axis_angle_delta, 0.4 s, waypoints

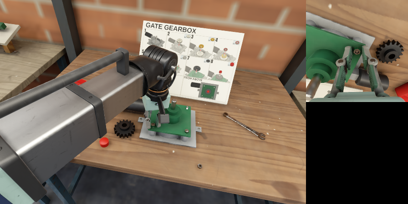R 695 51 67, 0 0 -100, -81 59 0, 21. Base. Camera 384 -172 512, 59 44 -68, 64 -76 6

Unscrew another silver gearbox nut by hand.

position: 0.0 0.0 0.0; rotation: 0.01 -0.03 -1.00 15.9; gripper: 0.0
base: 0.0 0.0 0.0
